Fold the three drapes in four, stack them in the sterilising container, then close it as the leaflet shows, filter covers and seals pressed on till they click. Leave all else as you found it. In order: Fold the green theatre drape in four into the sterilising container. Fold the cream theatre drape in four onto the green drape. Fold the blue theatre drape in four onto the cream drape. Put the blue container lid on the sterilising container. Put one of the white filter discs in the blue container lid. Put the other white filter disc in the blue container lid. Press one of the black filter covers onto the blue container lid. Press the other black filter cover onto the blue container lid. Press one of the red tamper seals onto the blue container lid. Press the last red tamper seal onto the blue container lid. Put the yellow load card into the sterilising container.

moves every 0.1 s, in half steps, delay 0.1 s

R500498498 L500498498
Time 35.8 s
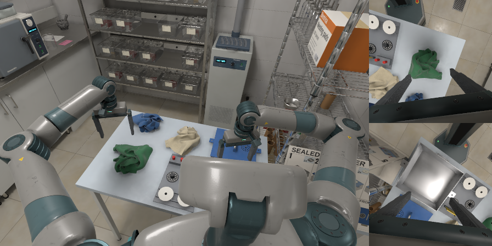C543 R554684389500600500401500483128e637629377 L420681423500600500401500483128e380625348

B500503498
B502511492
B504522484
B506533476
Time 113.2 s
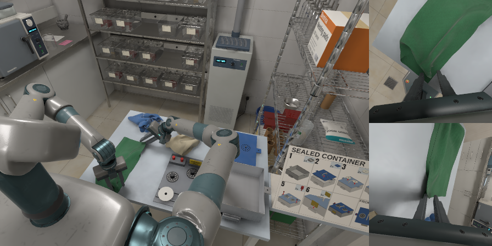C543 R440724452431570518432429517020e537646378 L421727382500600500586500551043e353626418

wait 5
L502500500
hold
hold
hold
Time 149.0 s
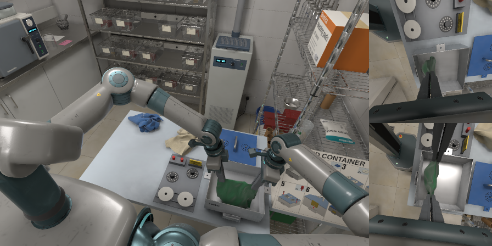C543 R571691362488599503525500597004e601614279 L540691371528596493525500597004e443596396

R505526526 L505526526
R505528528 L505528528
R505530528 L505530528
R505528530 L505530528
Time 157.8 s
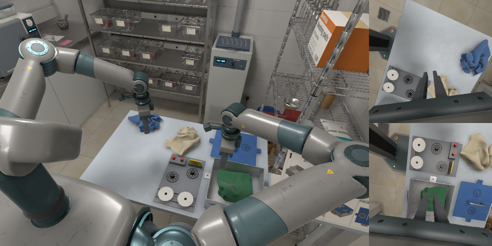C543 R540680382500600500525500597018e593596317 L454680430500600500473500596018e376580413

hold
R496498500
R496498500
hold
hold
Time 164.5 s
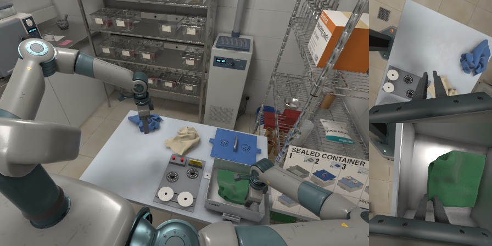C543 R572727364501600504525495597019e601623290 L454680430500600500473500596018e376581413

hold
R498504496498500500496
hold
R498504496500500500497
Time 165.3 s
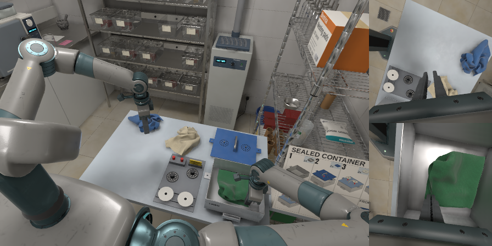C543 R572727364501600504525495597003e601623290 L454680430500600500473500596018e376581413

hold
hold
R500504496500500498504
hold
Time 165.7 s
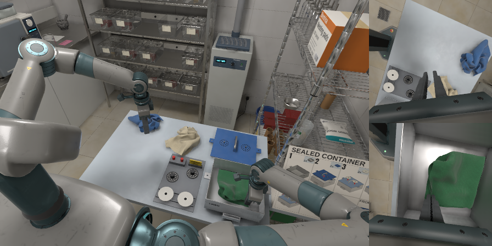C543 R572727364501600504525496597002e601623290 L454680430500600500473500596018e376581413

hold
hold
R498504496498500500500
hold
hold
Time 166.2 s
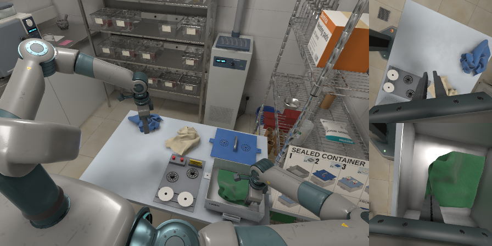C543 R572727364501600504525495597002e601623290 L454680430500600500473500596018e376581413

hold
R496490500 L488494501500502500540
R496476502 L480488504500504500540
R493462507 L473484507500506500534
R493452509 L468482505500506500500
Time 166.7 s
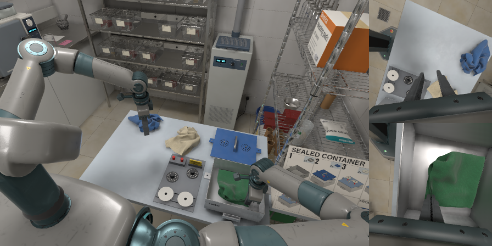C543 R572727364501600504525496597002e601623290 L453680430500600500474500596042e375580413

R491448509 L466482505500506500500
R493450507 L466482505500506500500
R493450507 L469484507500506500500
R493448509 L469484507500506500500
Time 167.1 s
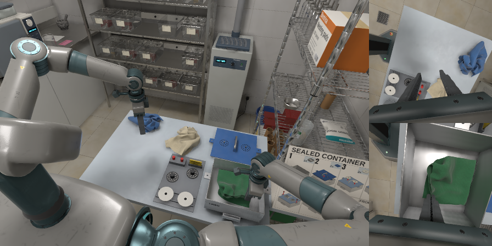C543 R571719365501600504525496597002e602621289 L448677431500600500477500597060e370580412

R489438511 L460480506499508494500e455498492
R485426515 L450476505499510490500
R484418518498500500500e496470522 L442474504498512484500
R482412520 L438472504498512482500
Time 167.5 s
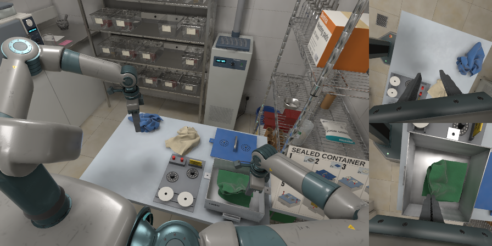C543 R570710367501600504525496597002e601619289 L443674433502600499481501598060e363579411

R482412520496500500500 L438472504498512482500
R484412520 L440472506498512482500
R484412520 L442472504498512482500
R484412520498500500500 L442470504498512482500
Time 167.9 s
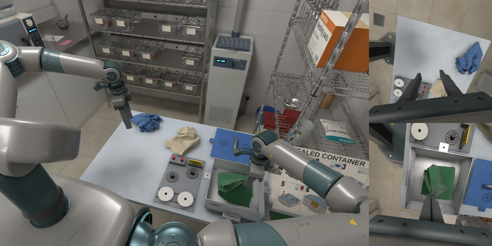C543 R567696371501600502525497597002e601614292 L433670433512599498488503599060e347581408

R482412520 L440470504496512482500e415524472
R482410520498500500500 L438470504496514482500e419524470
R482410520496500500500e489456535 L438470504496514482500
R484412520 L440472504498512482500
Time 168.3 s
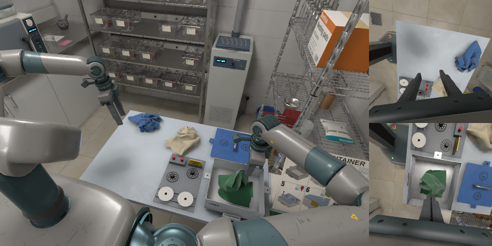C543 R565683374501600502525498597002e600609295 L424666434522598496496506600060e333585403

R484412520 L440472504498512482500
R484412520498500500500 L442472502498512482500
R479414516 L448470501498512482500
R475416512 L456470500498510482500
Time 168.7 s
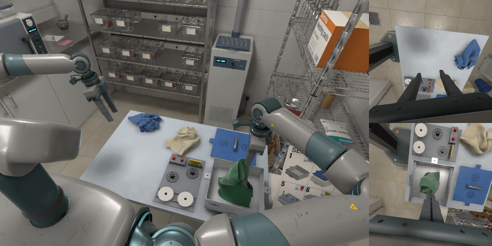C543 R563669378501600500525500597002e598603300 L415661435531595493503507600060e320589398

R471418511 L462470498500510482500
R469418511e483456530 L466470497500510482500
R469418509e481454530 L468470497500510482500
R469416511e481452528 L468468497500510482500
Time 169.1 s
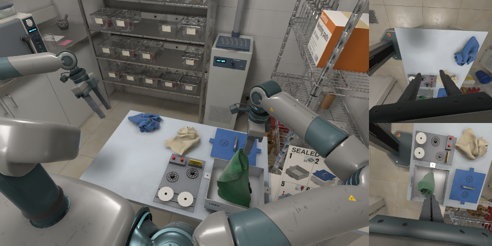C543 R559656380500600500525500597002e596597304 L408657435540591490510506599060e312594393

R471416509e481456528 L468468497500508482500
R471418509e479456528 L468468497502508482500
R471418509e477456528 L468468497502508482500
R471422509e477458528 L468470497500510482500
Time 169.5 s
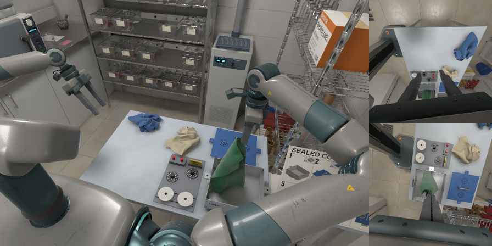C543 R554643382500600500525500597002e593589308 L403652435548587488515505599060e305597388

R478442506 L476478498501506486500
hold
hold
R500496498
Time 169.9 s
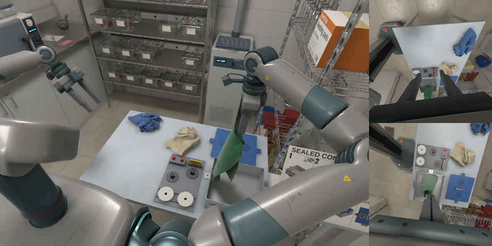C543 R550633383501600500525500597002e591584311 L399648435555583487519503598060e301600385

L502498496
hold
hold
hold
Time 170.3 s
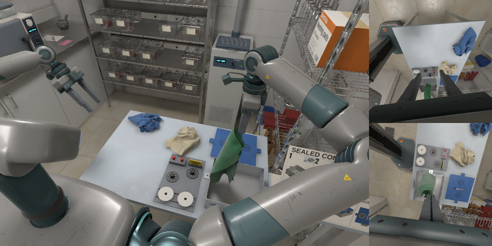C543 R550632383500600500525500597002e590584311 L399648435555582487519503598060e301600384

L502498496
R502500498
hold
hold
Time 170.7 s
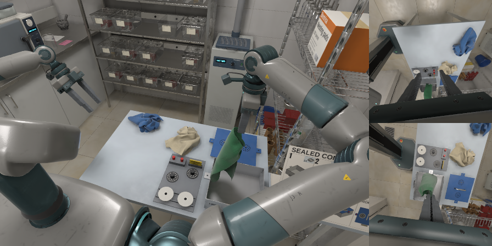C543 R550632383501600500525500597002e591584311 L399648435555582487519503598060e301600384

hold
R500498496
hold
R496488498 L498496498500502498500
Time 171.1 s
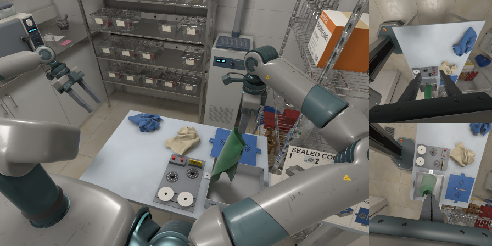C543 R550633383501600500525500597002e591584311 L399648435555582487519503598060e301600384

R488466501 L488488497499504492500
R480442506 L478478496501508488500
R473426509 L468472497500508484500
R463428510 L470470497500508484500
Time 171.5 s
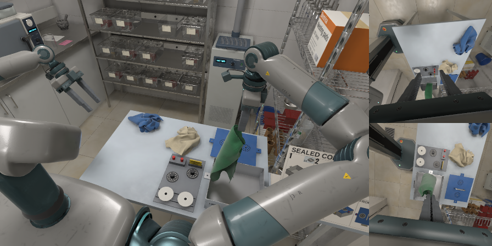C543 R549629384500600500525500597002e589582312 L398647435557581486521502598060e300601384

R445452515e467460537 L476478496501506488500
R430476521e464464546 L487484495
R420496524e463468552 L493490495500502496500
R414502524500498502500e463474554 L495492494500500496500
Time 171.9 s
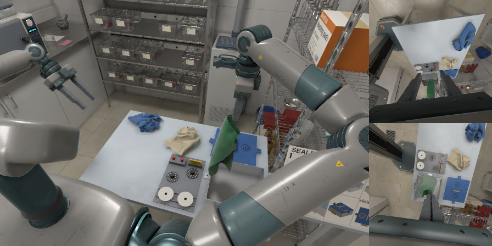C543 R543620386501600500525500597002e585576317 L394644435562577484525500597060e297604381

R412504525e461476556 L495492492
R412504525e459478556 L495494492
R412502525500500502500e455478559 L495492492500500498500
R414504524e453478557 L495492492
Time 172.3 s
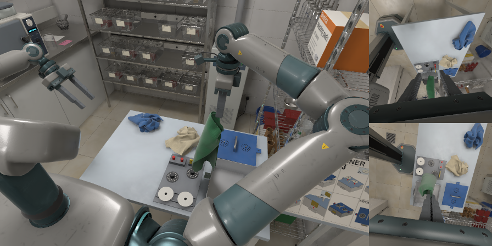C543 R528621391501600500525500597002e579571325 L393642434564575484525500597060e296604380

R414504524 L495492494500500498500
R414504524 L495494494500500498500
R412502525 L495492492
R414502524 L495492492500500498500
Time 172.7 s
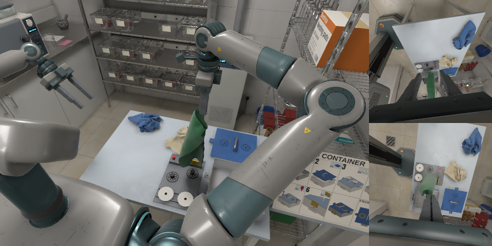C543 R516621395500600499525501597002e571568334 L392642434564575484525500597060e295604379

R414504524 L495492492498500496500
R414504524e439482554 L495492494
R414504524 L497492494
R414504524 L497492494500500498500
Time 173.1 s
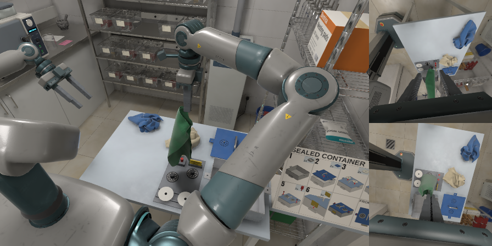C543 R500622400500600499525501597002e562565343 L391641433566573483525500597060e295605378

R414504524 L497492492
R414502524 L497492492500500498500
R414502522 L497492492500500498500
R414502524e426492547 L495492492
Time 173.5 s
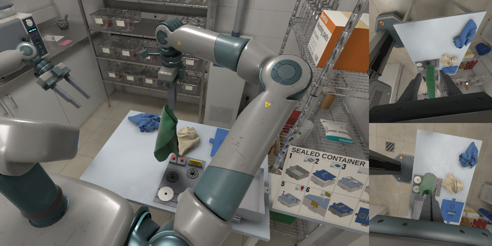C543 R486623404500600499525501597002e552562351 L390640433566573483525500597060e294605377

R414504522e424492546 L495492492500500498500
R414504524e422494544 L495492492500500496500
R414504524 L497492494
R414504524 L497492494
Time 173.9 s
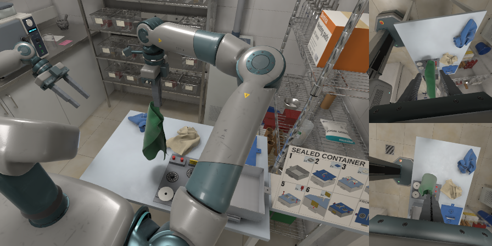C543 R472624408500600499525501597002e540561358 L389639432567572483525500597060e293606376

R414504524 L497492494500500498500
R424504521 L497492494
R449502513
hold
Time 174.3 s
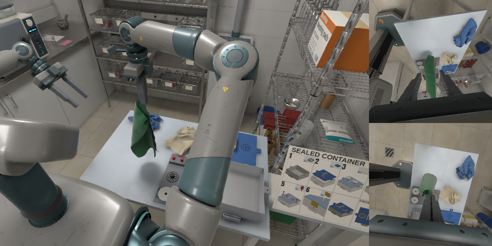C543 R458625413500600499525501597002e528561364 L388638432568571482525500597060e293606376

hold
hold
L504498496
hold
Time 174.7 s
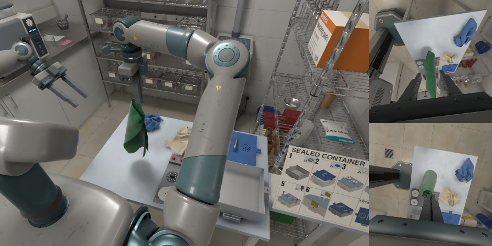C543 R455625414500600500525500597002e525561365 L388638431569571482525500597060e292606376

hold
hold
hold
hold
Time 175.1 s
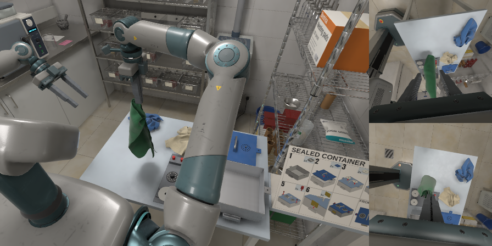C543 R455625414500600500525500597002e525561365 L388638431569571482525500597060e292606376

hold
hold
hold
hold
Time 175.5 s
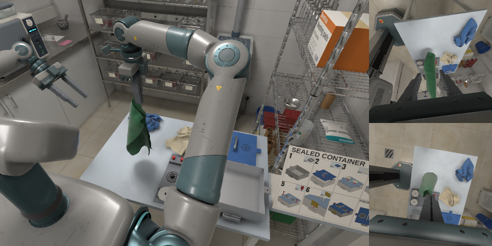C543 R455625414500600500525500597002e525561365 L388638431568571482525500597060e292606376

hold
hold
hold
hold
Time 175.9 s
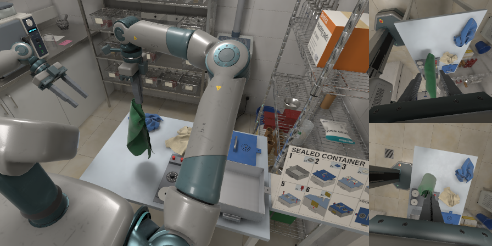C543 R455625414500600500525500597002e525561365 L388638431568571482525500597060e292606376

hold
hold
hold
hold
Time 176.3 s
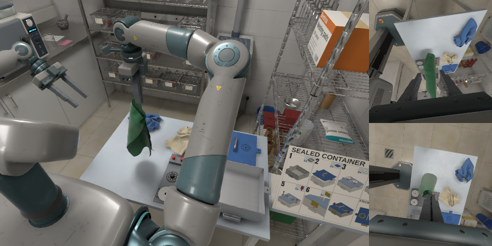C543 R455625414500600500525500597002e525561365 L388638431568571482525500597060e292606376

hold
hold
hold
hold
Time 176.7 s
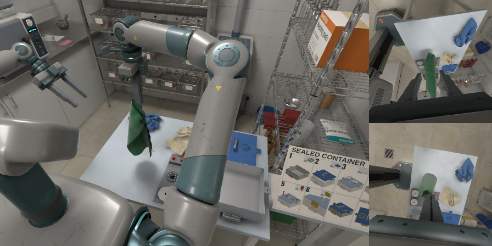C543 R455625414500600500525500597002e525561365 L388638431568571482525500597060e292606376

hold
hold
hold
hold
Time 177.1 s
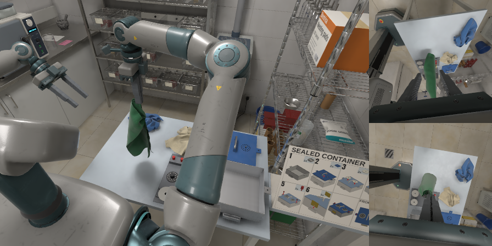C543 R455625414500600500525500597002e525561365 L388638431568571482525500597060e292606376

hold
hold
hold
hold
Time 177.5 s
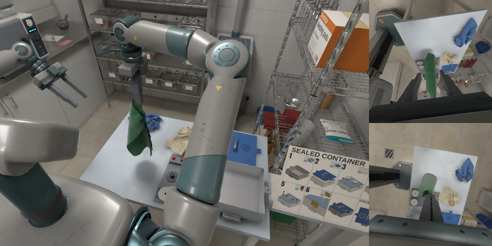C543 R455625414500600500525500597002e525561365 L388638431568571482525500597060e292606376

hold
hold
hold
hold
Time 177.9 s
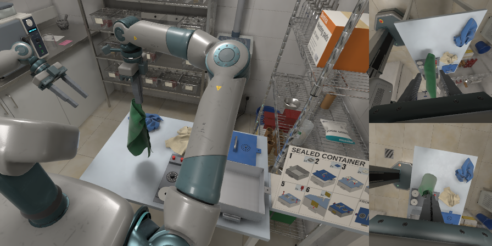C543 R455625414500600500525500597002e525561365 L388638431568571482525500597060e292606376

hold
hold
hold
hold
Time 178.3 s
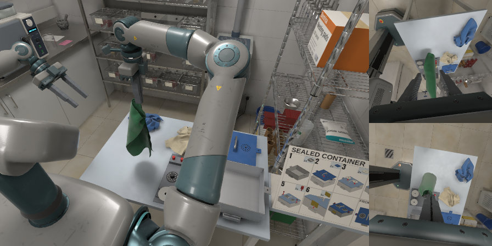C543 R455625414500600500525500597002e525561365 L388638431568571482525500597060e292606376

hold
hold
hold
hold
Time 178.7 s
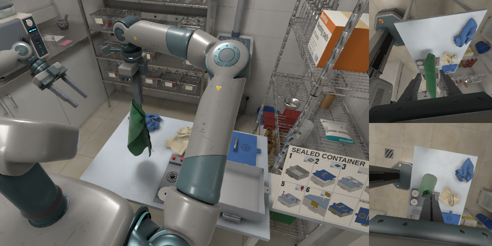C543 R455625414500600500525500597002e525561365 L388638431568571482525500597060e292606376

hold
hold
hold
hold
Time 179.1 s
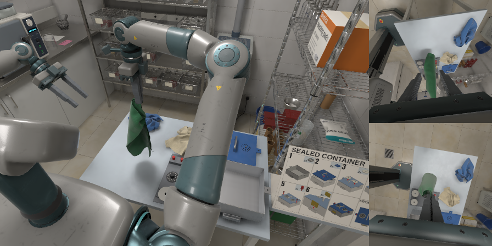C543 R455625414500600500525500597002e525561365 L388638431568571482525500597060e292606376

hold
R490506477 L493506493498498502493
R480514458 L487514489497494506500e493500491
R470520443 L479522486495492509500e491500487
R466522437 L476522484495490511493
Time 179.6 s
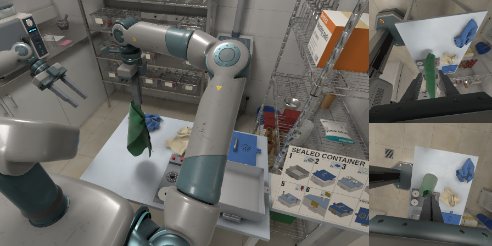C543 R454626412500600500525500597002e525561365 L387639431568571482524501597053e292606375

R465524433 L476524482495490513500
R466526435e488490497 L476524484495490513493
R468526435 L478524484495490513500
R468526435 L476526484495490511496
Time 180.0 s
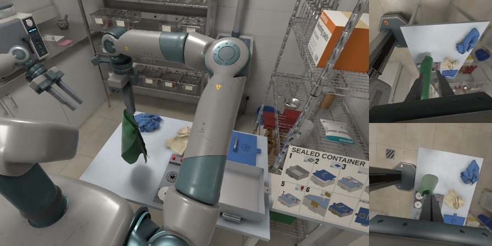C543 R448630402500600500525500597002e524559364 L383643429564575484518505598039e290607372

R467526433 L476524482495490511500
R465526433 L476524484495490511500
R466526435 L476524484495490513500
R466526435 L476526484495490513500
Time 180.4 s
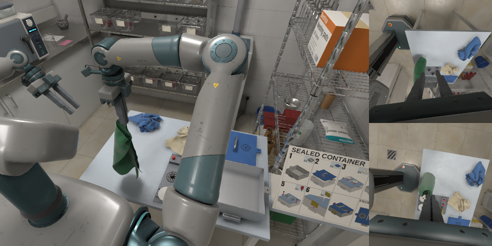C543 R442634392500600500525500597002e522557363 L379647427561578485512509599035e288608369

R468524435 L476526484495490513500
R468524435e468488499 L476524484495490511500
R466524435 L476524484495492511500
R466524435500500500500 L476524482495492511500
